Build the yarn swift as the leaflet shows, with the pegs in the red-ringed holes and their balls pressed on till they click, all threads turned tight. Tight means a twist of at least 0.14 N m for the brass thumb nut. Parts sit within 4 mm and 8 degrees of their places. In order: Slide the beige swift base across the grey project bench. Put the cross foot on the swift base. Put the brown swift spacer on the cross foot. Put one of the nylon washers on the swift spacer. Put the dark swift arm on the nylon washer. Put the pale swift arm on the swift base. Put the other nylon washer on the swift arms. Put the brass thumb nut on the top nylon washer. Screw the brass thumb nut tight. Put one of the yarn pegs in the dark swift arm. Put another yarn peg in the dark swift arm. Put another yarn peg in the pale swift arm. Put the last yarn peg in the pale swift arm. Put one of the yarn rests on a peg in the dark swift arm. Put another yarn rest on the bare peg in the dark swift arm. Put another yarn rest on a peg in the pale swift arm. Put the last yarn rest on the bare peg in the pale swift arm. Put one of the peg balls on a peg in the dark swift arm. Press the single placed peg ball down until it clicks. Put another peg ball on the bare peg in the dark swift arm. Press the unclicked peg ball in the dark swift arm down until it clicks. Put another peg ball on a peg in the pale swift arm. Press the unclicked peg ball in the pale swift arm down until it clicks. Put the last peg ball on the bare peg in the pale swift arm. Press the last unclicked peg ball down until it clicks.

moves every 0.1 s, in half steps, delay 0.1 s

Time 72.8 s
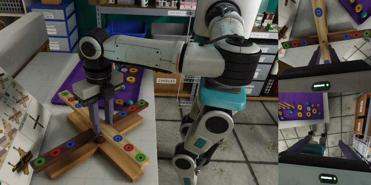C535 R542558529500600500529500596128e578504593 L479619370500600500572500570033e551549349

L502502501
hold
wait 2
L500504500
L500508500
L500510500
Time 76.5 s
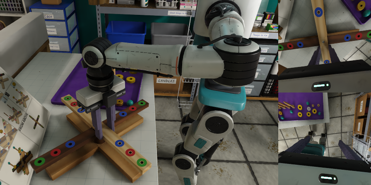C535 R542558529500600500529500596128e578504593 L479624371501600499572500570033e550549349

hold
L498500499
hold
L501502498
hold
hold
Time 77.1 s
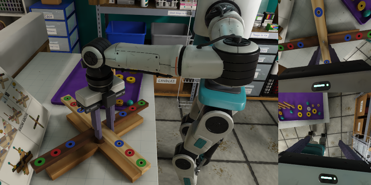C535 R542558529500600500529500596128e578504593 L479625370501600499572500570033e550549349

hold
L500500500
L500504500
L500508500
L500510500
L500500500500500500500
hold
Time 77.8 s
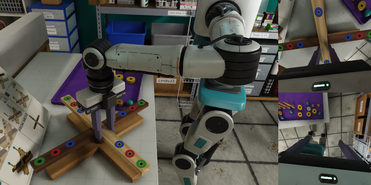C535 R542558529500600500529500596128e578504593 L479625370500600500572500570033e551549349

hold
hold
hold
hold
L500500500498500499500
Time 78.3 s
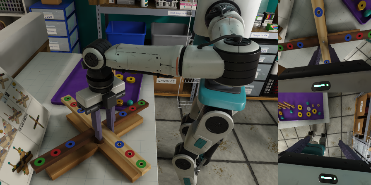C535 R542558529500600500529500596128e578504593 L479625370500600500572500570033e550549349

L498498499
L498498499
hold
L501500498
L503500499
hold
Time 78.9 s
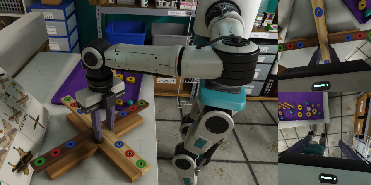C535 R542558529500600500529500596128e578504593 L479625370501600499572500569033e550549349

L502500501
L501500503
hold
L499500502
L497500501
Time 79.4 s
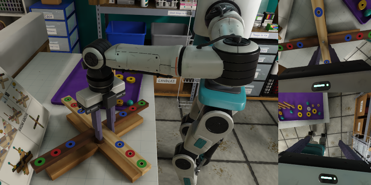C535 R542558529500600500529500596128e578504593 L479625370501600499572500570033e550549349

hold
L498498499
L498500499
L500500500
hold
L503500499
hold
L500500500
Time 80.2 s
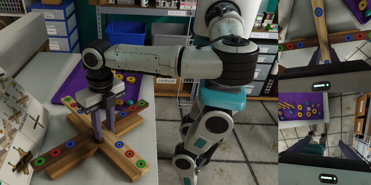C535 R542558529500600500529500596128e578504593 L479625370501600499572500570033e550549349

hold
L500504500
L500506500
L500504500
hold
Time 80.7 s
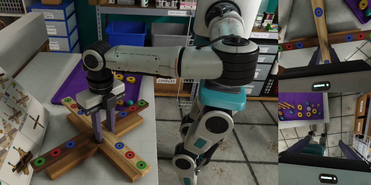C535 R542558529500600500529500596128e578504593 L479627370501600499572500570033e550549349

hold
L500500500498500499511
hold
L500500500
hold
hold
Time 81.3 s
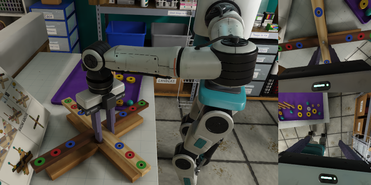C535 R542558529500600500529500596128e578504593 L479627370501600498572500570044e549550349

hold
L500498500
L500482500
L501464503
L507452513
L516450529501498498500
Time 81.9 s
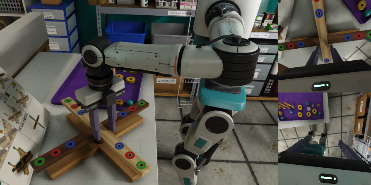C535 R542558529500600500529500596128e578504593 L479621371501600498572501570044e550549349

L527458555501496498500
L536470578500494500500
L540482591500494500500
L540492596502494501500
L536500598503494499500
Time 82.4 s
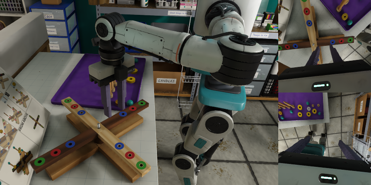C535 R542558529500600500529500596128e578504593 L488613389500600498569501573044e549549349

L531504600501494498500
L526506600501494498500
L524508601503494499500
L520510603502492501500
L516514603500492500500e413536549
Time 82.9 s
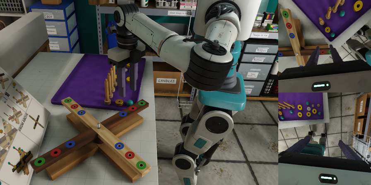C535 R542558529500600500529500596128e578504593 L496614417500600499565501576044e532558356

L511514603501494498500e412534560
L507514603503494499500
L502516603502492501500
L498516603502492501500
L495516604502494501500e434518587
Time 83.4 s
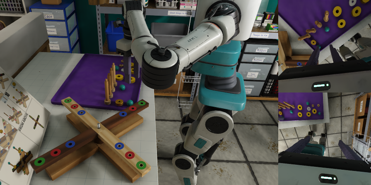C535 R542558529500600500529500596128e578504593 L498618445500600499559501581044e509568376

L491518602502494501500e442504589
L485518601502494501500e450506596
L483518602502494501500
L479520600502494501500
L475522598502494501500
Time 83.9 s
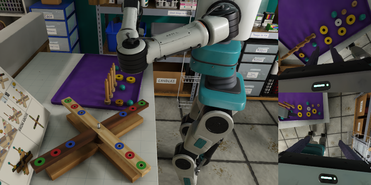C535 R542558529500600500529500596128e578504593 L495623473500600499554500584044e496571403

L472524596502494501500
L470526591502496501500
L472528574502496501500
L477530551
L489532526
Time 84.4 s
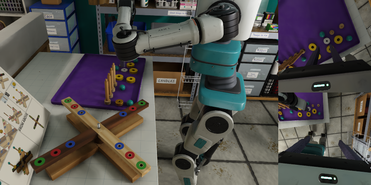C535 R542558529500600500529500596128e578504593 L488630496501600499550501587044e494573424

L496530507
L497518501
L498506499
hold
hold
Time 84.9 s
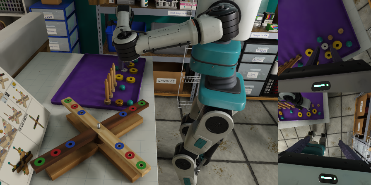C535 R542558529500600500529500596128e578504593 L487635498500600500550500587044e494575424

L500510500
L501520503
L501524503
L499520502
L500512500
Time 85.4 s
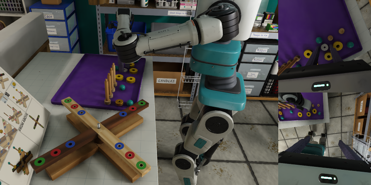C535 R542558529500600500529500596128e578504593 L487639499500600500550500587044e495577424

L500504500
hold
L500500500500500500460
L500500500500500500460
L500500500500500500460
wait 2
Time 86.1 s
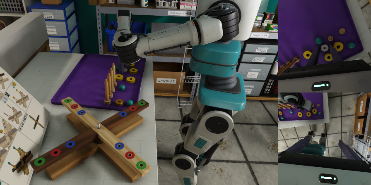C535 R542558529500600500529500596128e578504593 L487640499500600500550500587032e495577424

L500500500500500500468
L500498500
L500486500
L500472500
L500460496500498500500
L501454489500496500500
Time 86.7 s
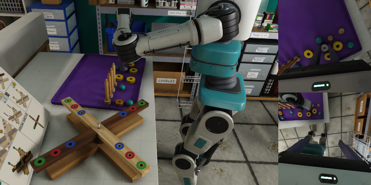C535 R542558529500600500529500596128e578504593 L487636498500600500550500587031e494575424

L505456464500488500500
L509460435500478500500
L513466412500472500500
L511472402498468499500e510470404
L509476396499466497500e518464401
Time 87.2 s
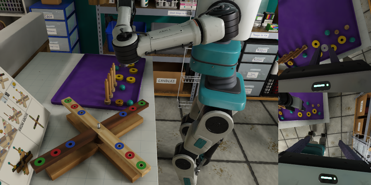C535 R542558529500600500529500596128e578505593 L489625483499600501534500594031e495570406

L509478394499464497500e530476400
L506480395499464497500e539482401
L504482394498464499500
L500482394498464499500
L499484395498464499500
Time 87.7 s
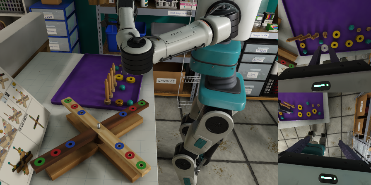C535 R542558529500600500529500596128e578505593 L490619454499600501500499600031e507564379

L496486396498464499500
L493486394498466499500
L489486392498466499500
L486486393498464499500
L485486395498464499500
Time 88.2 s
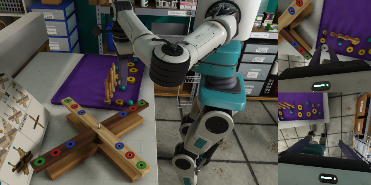C535 R542558529500600500529500596128e578505593 L488615425500600500467500594031e527558359

L483488396500464500500
L480490397500464500500
L478492396498466499500
L474494396497466501500
L472498399497466501500
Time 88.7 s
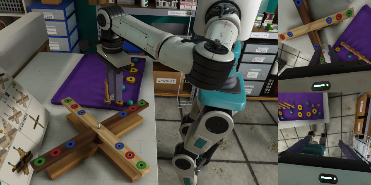C535 R542558529500600500529500596128e578505593 L483612396501600501438500578031e543553351

L475504414499470502500
L481512433499476502500
L489520460497486501500
L494524486
L497516496
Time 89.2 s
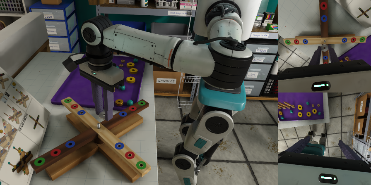C535 R542558529500600500529500596128e578505593 L478615379500600500422500563031e547551350

hold
hold
hold
L498500499
L495500497
L493502496
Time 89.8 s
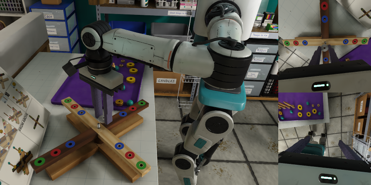C535 R542558529500600500529500596128e578505593 L477616378500600500422500563031e546551350

L491502495
L491502495
L491502495
L491502495
L492502494
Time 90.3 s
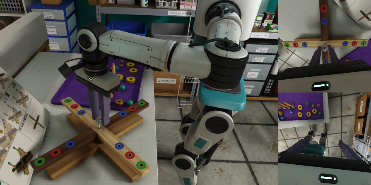C535 R542558529500600500529500596128e578505593 L475617377500600500422500563031e545552350

L494504494
L495506497
L498510499
L500510500
L500510500
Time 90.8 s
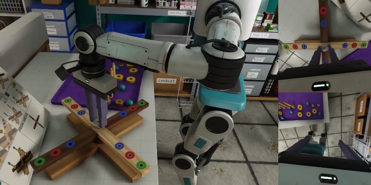C535 R542558529500600500529500596128e578505593 L474619376500600500422500563031e544552350

L500510500
L500512500
L500512500
L500510500
L500508500
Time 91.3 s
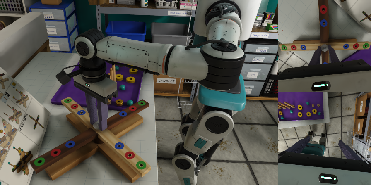C535 R542558529500600500529500596128e578505593 L474622376500600499422500563031e544553350

L500508500
hold
hold
hold
L500498500500500500513
hold
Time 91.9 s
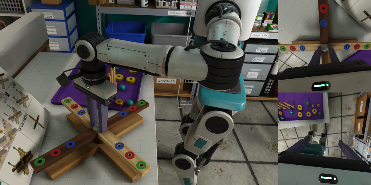C535 R542558529500600500529500596128e578505593 L474623376500600500422500563031e544553350

L500500500
hold
L502492501
L503474504
L513460518
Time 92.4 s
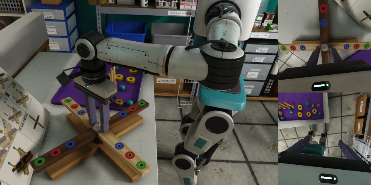C535 R542558529500600500529500596128e578505593 L474620376500600500422500563044e544552350

L531458539500502500500
L544464562500504500497
L551476583
L544484596501504498500
L534490602501506498500
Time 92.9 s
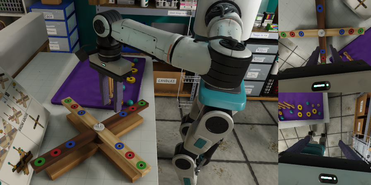C535 R542558529500600500529500596128e578505593 L485612394499600499424500565041e545552350

L521496606503506499500
L508500608503504499500
L497506605501504498500e414524543
L489516594501504498500
L488526570
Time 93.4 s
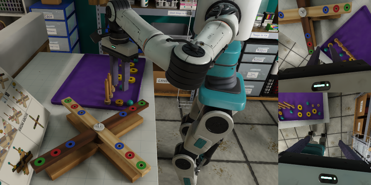C535 R542558529500600500529500596128e578504593 L487613422500600499427500568041e525558360

L493540539
L496556516
L499572502
L500570500
L500550500
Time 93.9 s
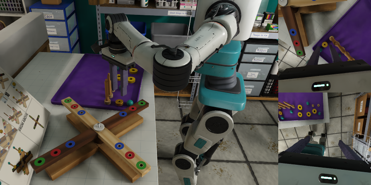C535 R542558529500600500529500596128e578504593 L486629428500600500427501569041e522563363

L500528500
hold
hold
L500500500
hold
L500508500
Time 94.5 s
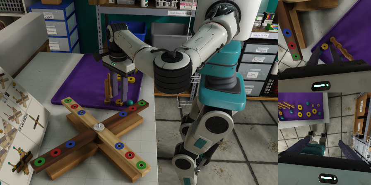C535 R542558529500600500529500596128e578504593 L486632428500600500427500569041e523564362

L500522500500502500500
L499530502
L499530502
L500524500
hold
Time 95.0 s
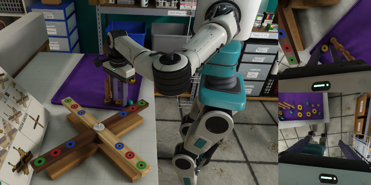C535 R542558529500600500529500596128e578504593 L486639428500600500428500569041e523566363

L500502500
L500500500500500500460
hold
hold
hold
hold
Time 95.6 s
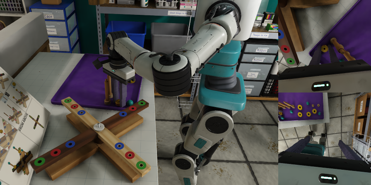C535 R542558529500600500529500596128e578504593 L485639428500600500428500569030e523566363

hold
L500496500
L500484500
L500466500
L500438500
L500416500
L500410500
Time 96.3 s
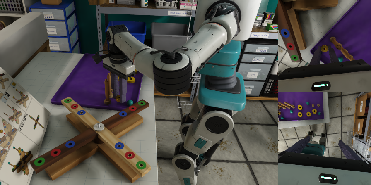C535 R542558529500600500529500596128e578504593 L486629428500600500428500569030e523563362

L499418497
L497434480
L493450458
L486464427
L482476405
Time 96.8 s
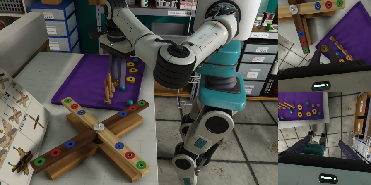C535 R542558529500600500529500596128e578504593 L484611421500600500428500569030e527558359

L483486396
L482494393
L480500392
L481506395
L485516408
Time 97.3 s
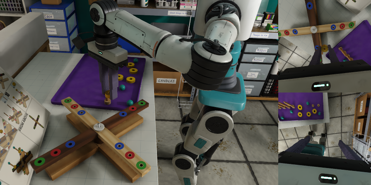C535 R542558529500600500529500596128e578505593 L479608393500600501428500569030e542553351

L486524427
L491530457
L496532482
L500520496
hold
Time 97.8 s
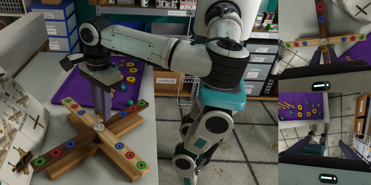C535 R542558529500600500529500596128e578505593 L477615379500600500428500569030e546551350

hold
hold
L498500499
L495500497
L494502494
L492502494
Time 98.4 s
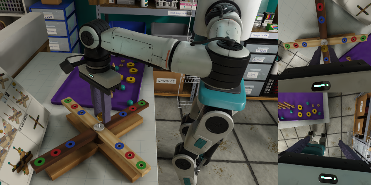C535 R542558529500600500529500596128e578504593 L476616379500600500428500569030e545552350

L492502494
L492500494
L493500492
L495502493
L496504495
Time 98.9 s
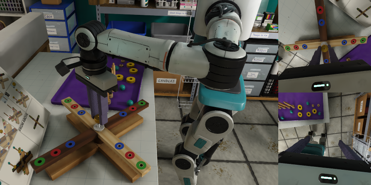C535 R542558529500600500529500596128e578504593 L474616377500600500428500569030e544552350

L497506496
L498508499
L498510499
L500510500
L500510500
